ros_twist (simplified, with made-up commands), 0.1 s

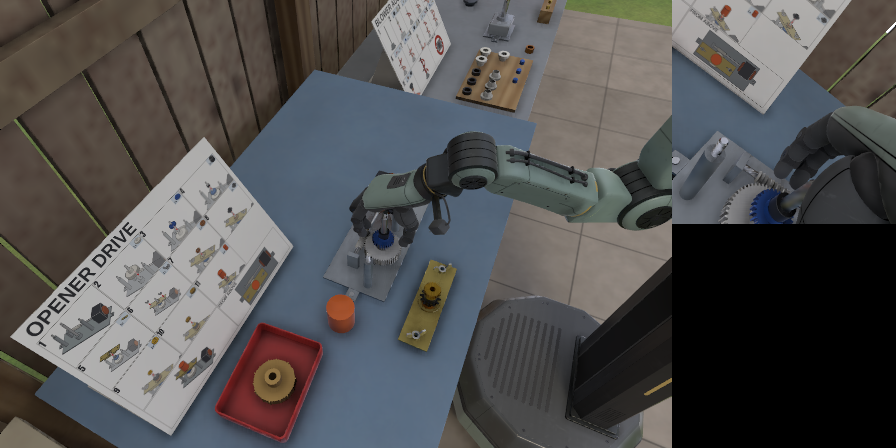R 523 195 83, 0 0 -100, 100 -2 0, 64, tips 19 15 148, 31 97 150, 8 97 150, -13 48 79. Camera 366 686 778, 29 -54 -79, -91 -42 -4

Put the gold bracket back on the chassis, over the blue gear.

twist: {linear: {x: 0.003, y: 0.002, z: 0.201}, angular: {x: 0.00, y: 0.00, z: 0.00}}
gripper: {position: 0.064}
thumb: {thumb_x: 0.000, thumb_y: 0.000, thumb_z: 0.000}
index: {index_x: 0.000, index_y: 0.000, index_z: 0.000}
middle: {middle_x: 0.000, middle_y: 0.000, middle_z: 0.000}
ring: {ring_x: 0.000, ring_y: 0.000, ring_z: 0.000}
